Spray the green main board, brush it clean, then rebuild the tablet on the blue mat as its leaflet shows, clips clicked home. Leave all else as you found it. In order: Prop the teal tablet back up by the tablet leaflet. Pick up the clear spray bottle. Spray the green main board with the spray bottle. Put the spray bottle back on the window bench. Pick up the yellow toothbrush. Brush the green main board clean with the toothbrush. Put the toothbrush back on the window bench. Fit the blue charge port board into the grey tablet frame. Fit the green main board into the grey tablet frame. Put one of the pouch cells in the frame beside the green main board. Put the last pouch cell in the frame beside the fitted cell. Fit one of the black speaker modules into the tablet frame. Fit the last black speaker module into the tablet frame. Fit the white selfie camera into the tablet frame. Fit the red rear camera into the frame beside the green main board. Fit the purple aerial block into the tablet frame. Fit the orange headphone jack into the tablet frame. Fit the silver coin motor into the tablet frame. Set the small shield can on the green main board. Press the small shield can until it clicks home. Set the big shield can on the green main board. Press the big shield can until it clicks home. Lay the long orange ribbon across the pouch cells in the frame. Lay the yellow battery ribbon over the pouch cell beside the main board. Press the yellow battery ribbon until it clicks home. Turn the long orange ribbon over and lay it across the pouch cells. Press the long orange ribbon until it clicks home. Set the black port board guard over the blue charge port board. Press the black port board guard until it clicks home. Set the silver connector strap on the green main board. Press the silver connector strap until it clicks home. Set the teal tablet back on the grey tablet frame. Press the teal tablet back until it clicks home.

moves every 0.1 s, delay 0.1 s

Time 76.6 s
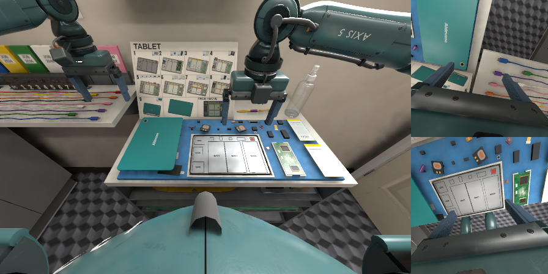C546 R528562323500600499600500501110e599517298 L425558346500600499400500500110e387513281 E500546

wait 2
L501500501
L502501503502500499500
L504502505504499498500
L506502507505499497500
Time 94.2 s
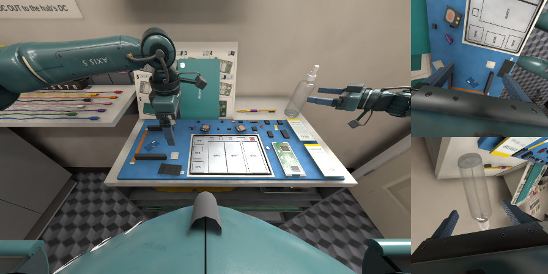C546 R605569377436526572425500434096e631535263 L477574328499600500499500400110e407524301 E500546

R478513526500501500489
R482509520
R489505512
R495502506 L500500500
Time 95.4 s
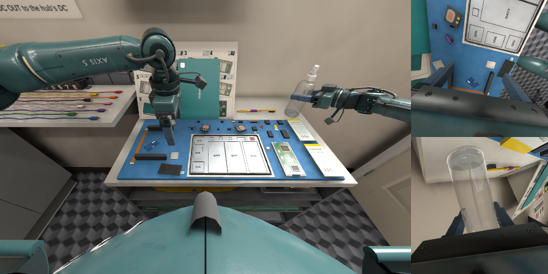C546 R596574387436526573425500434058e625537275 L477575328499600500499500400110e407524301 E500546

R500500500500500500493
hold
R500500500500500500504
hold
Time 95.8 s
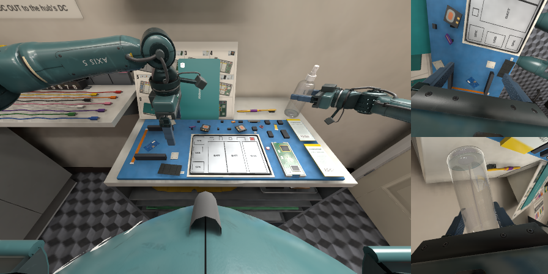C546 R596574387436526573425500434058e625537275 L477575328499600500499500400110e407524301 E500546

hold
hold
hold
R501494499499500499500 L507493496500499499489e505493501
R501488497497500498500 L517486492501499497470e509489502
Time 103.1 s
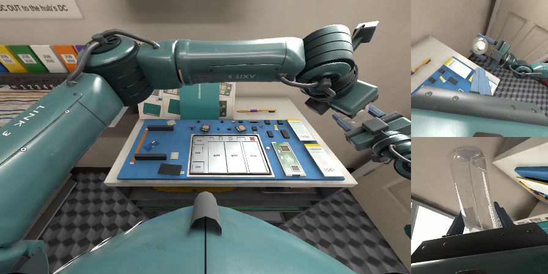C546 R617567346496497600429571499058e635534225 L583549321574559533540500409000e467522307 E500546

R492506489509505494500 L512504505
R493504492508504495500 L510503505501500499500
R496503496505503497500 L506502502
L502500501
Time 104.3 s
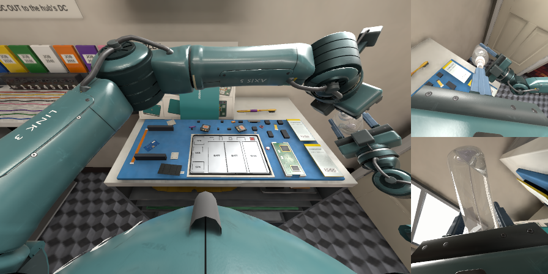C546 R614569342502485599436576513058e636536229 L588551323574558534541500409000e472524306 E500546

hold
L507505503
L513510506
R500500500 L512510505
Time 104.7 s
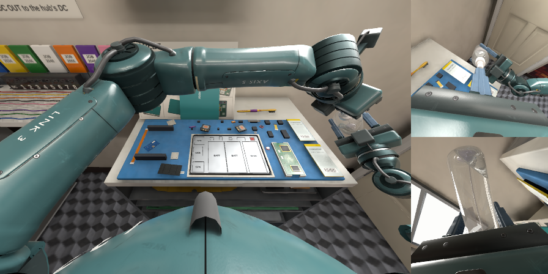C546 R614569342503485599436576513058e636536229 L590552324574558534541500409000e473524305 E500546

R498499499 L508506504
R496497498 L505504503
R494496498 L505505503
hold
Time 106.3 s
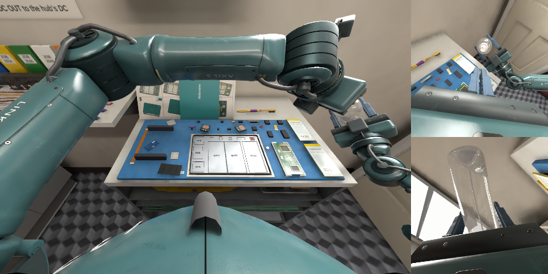C546 R613562349517479596439575526058e636538233 L570546322571556542555493417004e459521309 E500546

R493491550499509512500 L431504506488472493506e455500503
R489497545494494518500 L432508507487471493500e458504501
R486503538490482522500 L431512507485470494503e460506499
R486506530487474523500 L431513507483471495500e461505496
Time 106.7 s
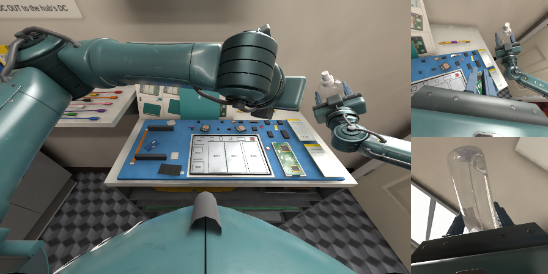C546 R610559368525488596427563526058e634546252 L541549324557558559581473448014e440522310 E500546

R486507524486472521500 L432515507482471496503
R487509520485471520500 L432518507481471497500
R486510518484471519500 L432520506479471498500
R486511516483470517500 L432521505478472500500
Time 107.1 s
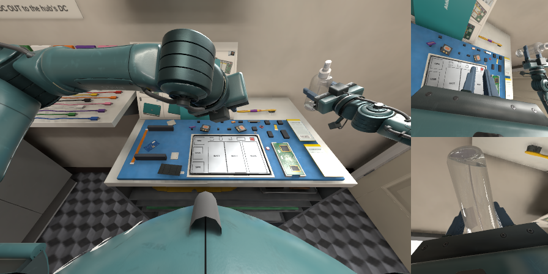C546 R603563380479513597409534476058e634543254 L509556327532573560591460500017e418527307 E500546

R487511515483471515500 L433523504477474500500e461510484
R488517514483474514500 L434525503476475501500e459510481
R488523513484478513500 L435526503475475501503
R492523509489486508500 L437528502474476502500
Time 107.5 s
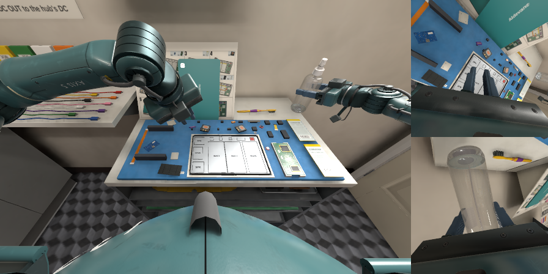C546 R598568385444524579420509441058e630542264 L485565328515589543585466541017e405530301 E500546

R497519505496495503500 L439531502474478503500
R499511502 L444535501475481504500
R500504501500500500500 L451537500478484503500
L467534500485490502500
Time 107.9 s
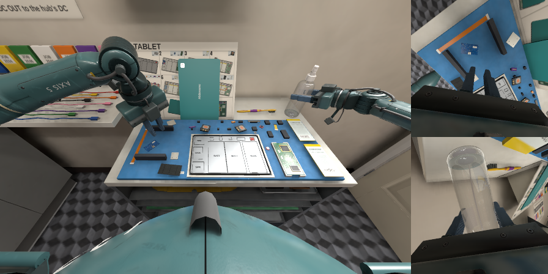C546 R596574387437526573425501434058e626545273 L458580328502600507566494575020e391539291 E500546

L482527500492495502500
L494515500497498501500
hold
hold
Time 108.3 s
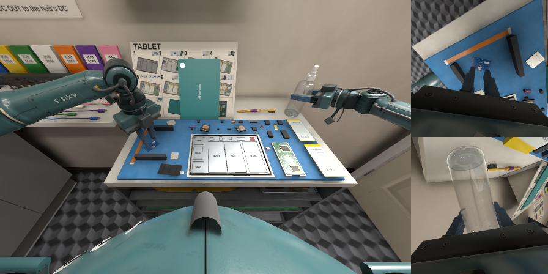C546 R596574387436526573425500434058e626545273 L453588328501600499562500578020e389542290 E500546

hold
hold
hold
L501499500
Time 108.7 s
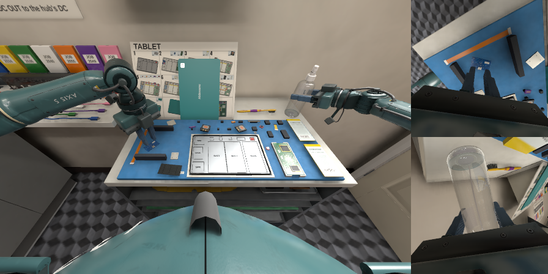C546 R596574387437526573425501434058e626545273 L453588328501600499562500578020e389542290 E500546

hold
hold
hold
R500500500500500500526
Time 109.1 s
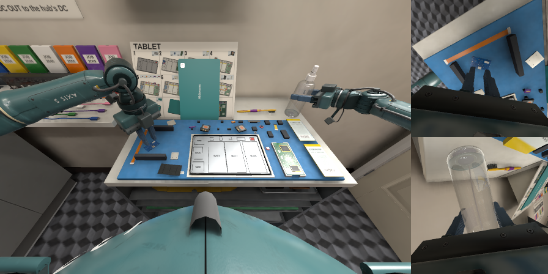C546 R596574387437526573425501434058e626545273 L454588328501600499562500578020e389542290 E500546

hold
hold
hold
hold
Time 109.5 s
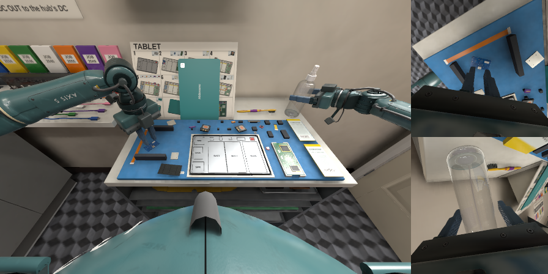C546 R596574387437526573425501434084e626545273 L454588328501600499562500578020e389542290 E500546

hold
R504498495
R511495487
R520491477
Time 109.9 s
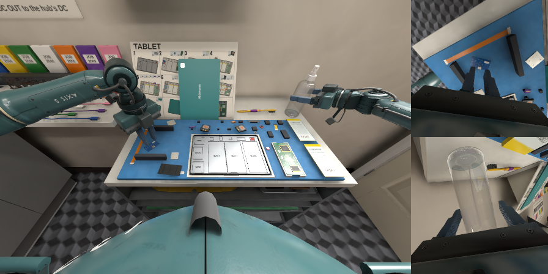C546 R598574386437526573425501434084e627545272 L454588328501600499562500578020e390542290 E500546

R526489470
R519489464
R501492460
R482495457500498498479
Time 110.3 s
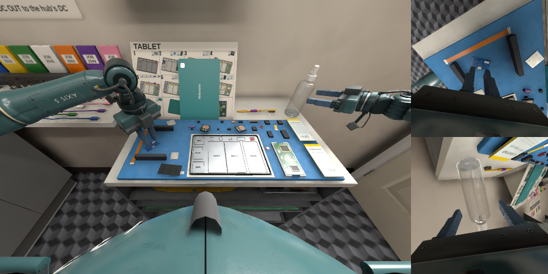C546 R606570373437526573425501434084e632543260 L454588328501600499562500578020e389542290 E500546

R467496453500496495500
R461498458500492487466
R465503472500485475500
R472508487499481466474
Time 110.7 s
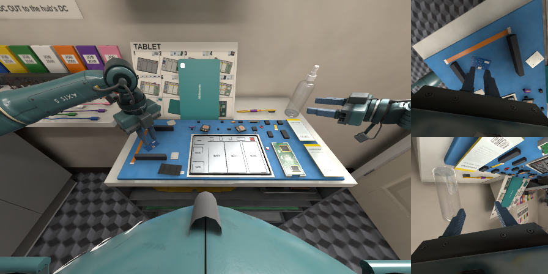C546 R593569355435535568431511428062e636540243 L454588328501600499562500578020e389542290 E500546

R478510496496481463500
R482510501493482463483e493492537 Le500500501
R486511505490484462500e489487545
R489511509487486461496e482483555
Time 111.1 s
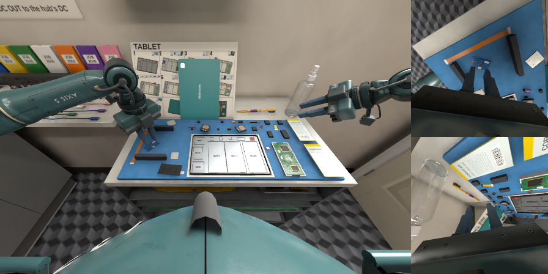C546 R583573353447571547467533412032e634538252 L454588328501600499562500578020e389542290 E500546

R490512513485489462500e474481561
R490513524486492465500e463480567
R488516538487495470500e451482569
R489519550490497479500
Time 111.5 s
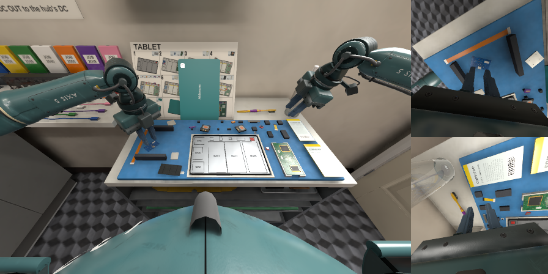C546 R578578361487596524497524403028e624531277 L454588328501600499562500578020e390542290 E500546

R492521558
R497521553499500498500
R500517541501500500500
R501511525
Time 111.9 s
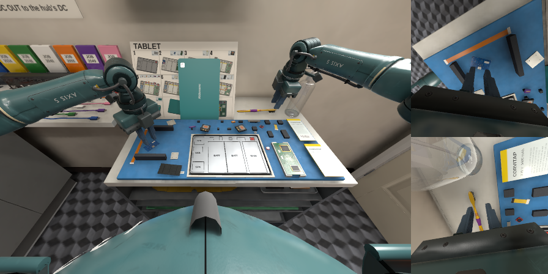C546 R575585382501599517501517401028e601530300 L454587328501600499562500578020e389542290 E500546

R501505512
hold
hold
R500501500
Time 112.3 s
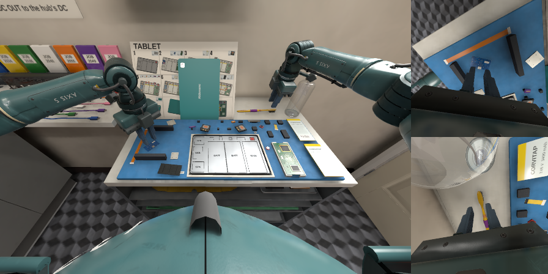C546 R576587387500598518502518402028e594532304 L454587328501600499562500578020e390542290 E500546

hold
hold
R501501500
hold
hold
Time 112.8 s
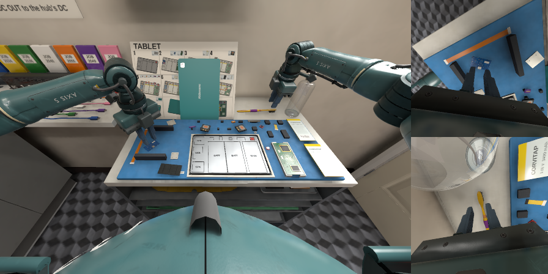C546 R576587387500598518502518402028e595532304 L454587328501600499562500578020e390542290 E500546

hold
R500506501
R500511501500501500500
R499516501
R500517500
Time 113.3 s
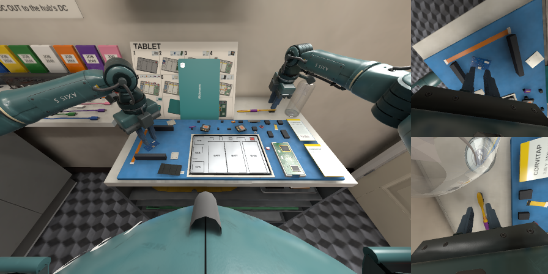C546 R576590387500598518501518402028e595533304 L454587328501600499562500578020e389542290 E500546

R500515500
R500511500
hold
R500501500
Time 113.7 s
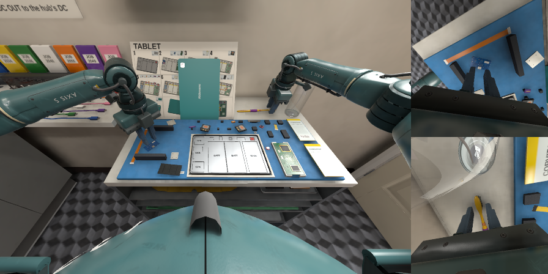C546 R576596387500598518501518402028e594536304 L454587328501600499562500578020e389542290 E500546

hold
R501500500500500500479
hold
R500500500
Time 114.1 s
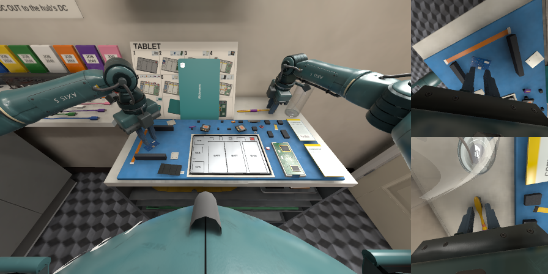C546 R576596387500598518501518402021e595536304 L454587328501600499562500578020e389542290 E500546

hold
hold
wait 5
R500499500
hold
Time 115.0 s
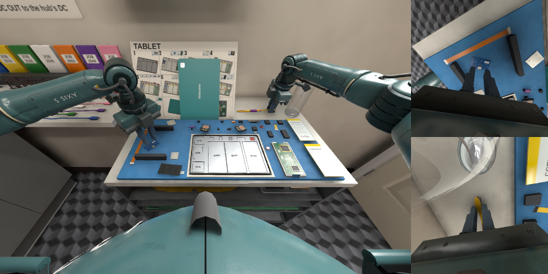C546 R576596387500598518501518402012e594536304 L454587328501600499562500578020e389542290 E500546

hold
hold
R500489500
R500477498
R497473485
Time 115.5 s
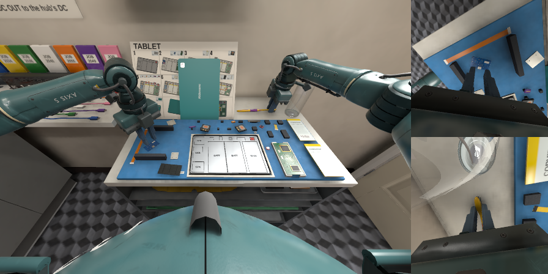C546 R576593387500598518501518402012e595534304 L454587328501600499562500578020e389542290 E500546

R494478469499500501500
R492484453
R490488443500500502500
R489493437e538492464
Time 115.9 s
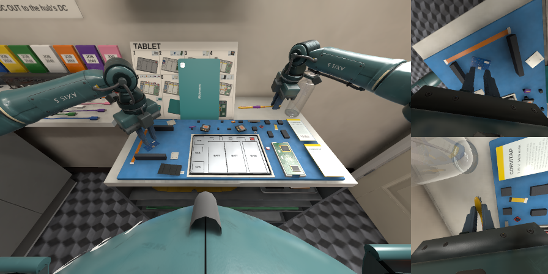C546 R573584373500598518501518402012e610530293 L454587328501600499562500578020e389542290 E500546

R488496434499500502500
R488500434
R488502434499500502500
R489505435
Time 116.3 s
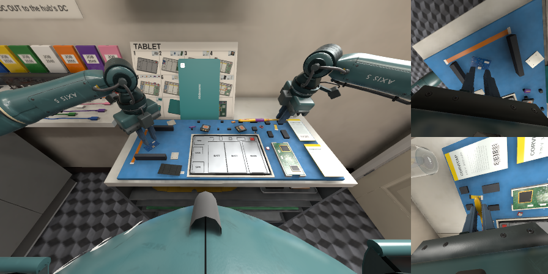C546 R569583345498598518500518402012e623529277 L454588328501600499562500578020e389542290 E500546

R489508438499501502500
R491512452
R494514468
R497510484
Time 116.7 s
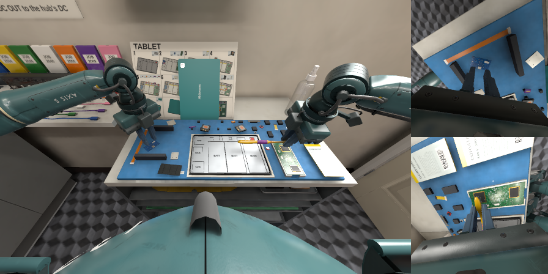C546 R565586324496598519499519402012e628532269 L454588328501600499562500578020e389542290 E500546

hold
hold
hold
R500506500499500501500e501499499
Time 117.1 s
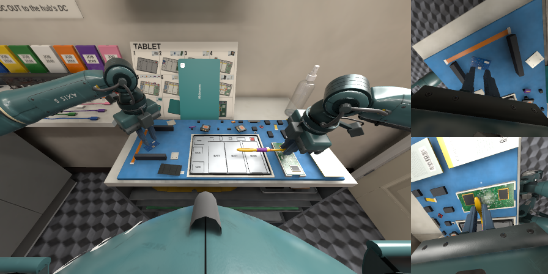C546 R565588320496598518499518402012e629533267 L454588328501600499562500578020e389542290 E500546

R500510499e500498499
R500509499e500500499 Le501497500
R500506499
R500504496
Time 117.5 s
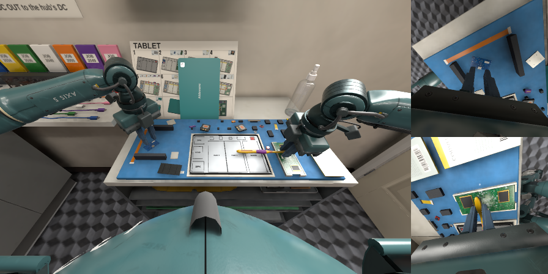C546 R565590320495598517499517401012e629532267 L454587328501600499562500578020e390541290 E500546

R500504491
R500504484
R500504480
R501504482
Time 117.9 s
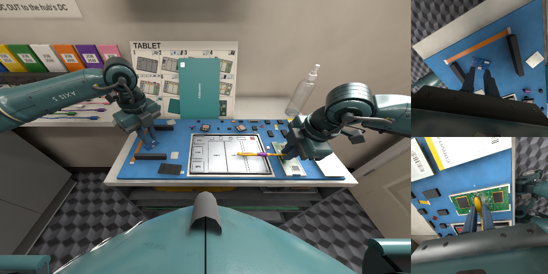C546 R565590316495598518499518402012e630533265 L454587328501600499562500578020e389541290 E500546

R501504487498499500500
R501504496497500500500
R501504504497500500500
R502504512
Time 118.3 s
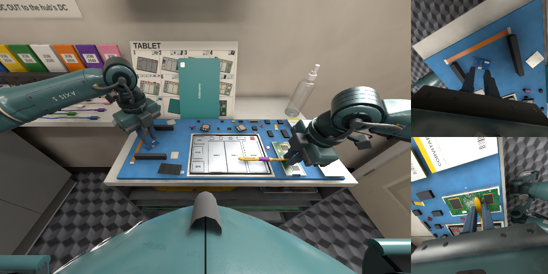C546 R565590313495599516499516401012e631533262 L454587328501600499562500578020e389541290 E500546

R502504518498500500500
R502504518
R502503513499500500500
R501503503
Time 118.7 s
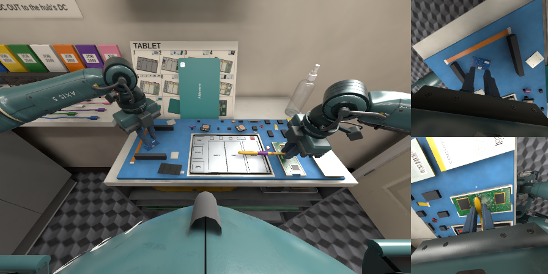C546 R566591319495599514499514401012e629533267 L454587328501600499562500578020e389541290 E500546

R501503494499500500500
R501503485
R500503480498500500500
R500504482
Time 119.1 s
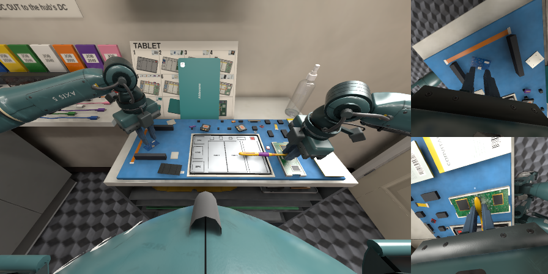C546 R566591316496599514499514401012e630533265 L454587328501600499562500578020e389541290 E500546

R500503488498500501500
R500503496497500501500
R500503504
R500503512498500500500
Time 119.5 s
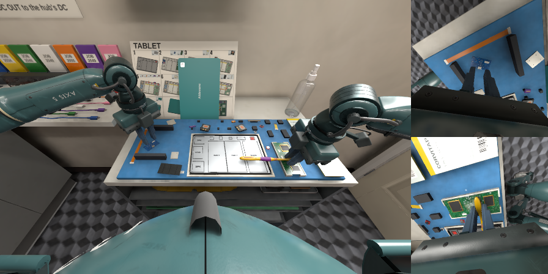C546 R566591313495599511499511401012e631534263 L454587328501600499562500578020e389541290 E500546

R500504518
R500503518499500500500
R500503513
R499503503499500500500
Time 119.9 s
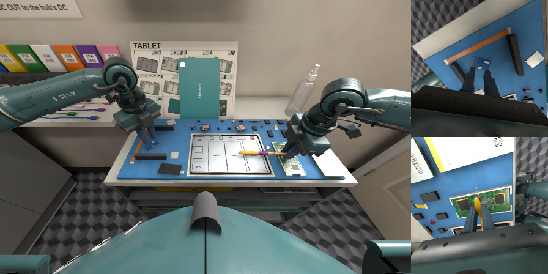C546 R566591319495599509499509400012e629533268 L454587328501600499562500578020e389541290 E500546

R499503494e501497498
R498503486
R499503480498499501500
R499503482
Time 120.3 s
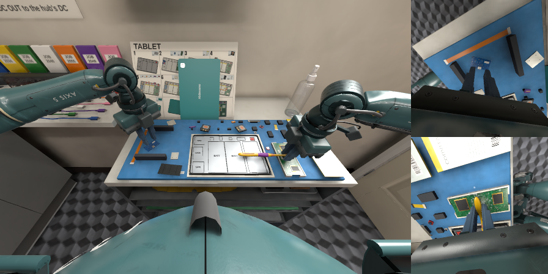C546 R565592316496599509500509400012e629533267 L454588328501600499562500578020e389541290 E500546

R499503488498500500500
R499503496498500500500
R499503504498500500500
R499503513498500500500
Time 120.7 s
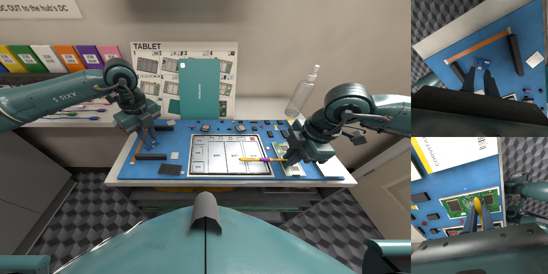C546 R565592313495600507500507400012e630533265 L454587328501600499562500578020e389541290 E500546

R500504519
R500503517499500500500
R500501514
R502492511
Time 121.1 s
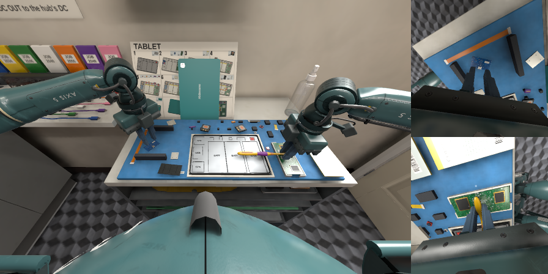C546 R565592319495600504500504400012e628533270 L454587328501600499562500578020e389541290 E500546

R503481512500500501500
R503472521
R503471529
R501480522
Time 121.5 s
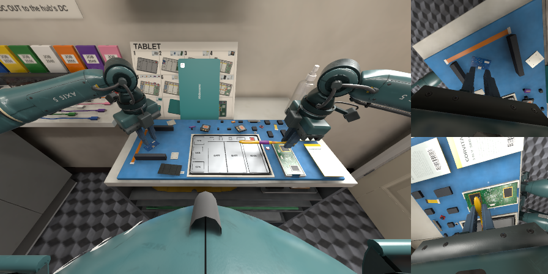C546 R566584326494600504500504400012e626531273 L454587328501600499562500578020e389541290 E500546

R500492508500500499500
L500500500
hold
hold
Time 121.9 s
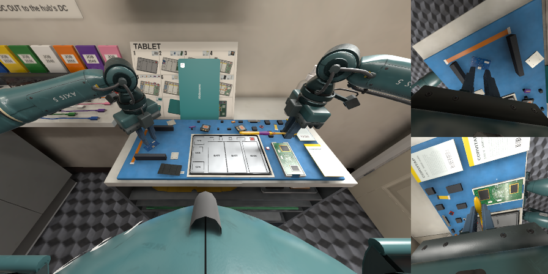C546 R566580330495600504500504400012e624529276 L454587328501600499562500578020e389541290 E500546

R499497495
R498497489499500500500e503497495
R497507481498500500500e505499492
R496519475
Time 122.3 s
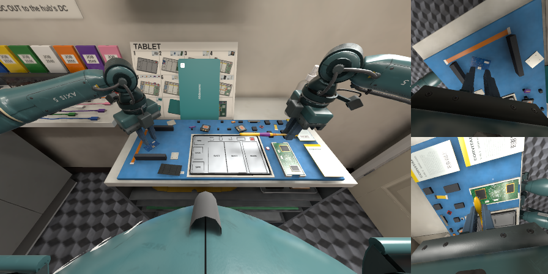C546 R565580327495600503500503400012e624529275 L454588328501600499562500578020e389541290 E500546

R497523481498499500500
R499518491
R500510498
R500504499
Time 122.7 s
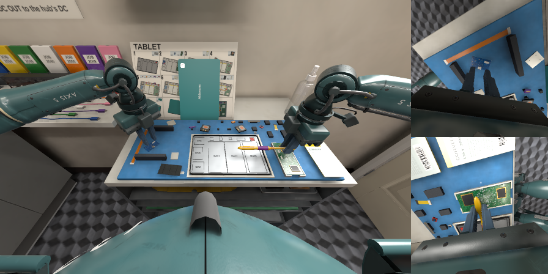C546 R564588320496600501501501400012e626531272 L454588328501600499562500578020e389541290 E500546

hold
hold
R500506500
R499512500
R499511500
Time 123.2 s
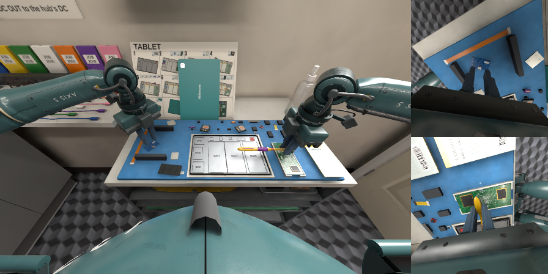C546 R564589320496600501501501400012e626531272 L454588328501600499562500578020e389541290 E500546

R500506500
R500503500
hold
hold
